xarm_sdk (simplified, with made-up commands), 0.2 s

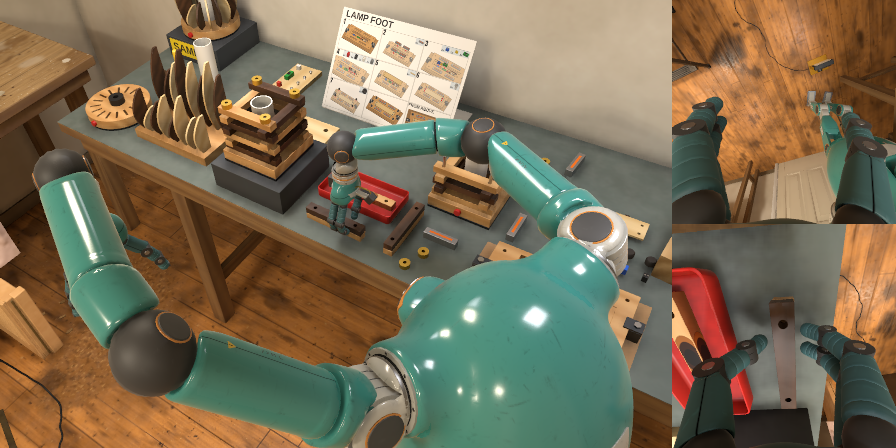R 563 -77 38, -1 -1 -100, -40 92 0, 36, tips 0 -27 145, 12 26 147, -12 26 146. L 401 457 358, 0 -1 -100, 0 -100 1, 126, tips 0 75 145, 12 -74 147, -12 -74 147. Base. Camera -316 449 1112, 60 -34 -73, -53 -84 -5
right.set_servo_cartesian([562.9, -77.4, 37.8, -179.7, -0.4, -156.7])
right.set_gripper_position(243)
right.move_thumb(0.0, -27.2, 145.4)
right.move_index(11.5, 25.9, 146.9)
right.move_middle(-11.5, 26.1, 146.4)
left.set_servo_cartesian([401.0, 457.4, 358.3, 179.6, -0.2, 0.1])
left.set_gripper_position(850)
left.move_thumb(0.0, 75.1, 145.4)
left.move_index(11.5, -74.1, 146.5)
left.move_middle(-11.5, -74.1, 146.5)
base.move(0.0, 0.0, 0.0)

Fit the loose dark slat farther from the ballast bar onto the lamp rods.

right.set_servo_cartesian([562.8, -77.5, 38.1, -179.7, -0.4, -156.7])
right.set_gripper_position(99)
right.move_thumb(0.0, -15.2, 145.4)
right.move_index(11.5, 12.9, 146.9)
right.move_middle(-11.5, 15.1, 146.4)
left.set_servo_cartesian([400.9, 457.4, 358.3, 179.6, -0.2, 0.1])
base.move(-0.1, 0.1, 0.0)
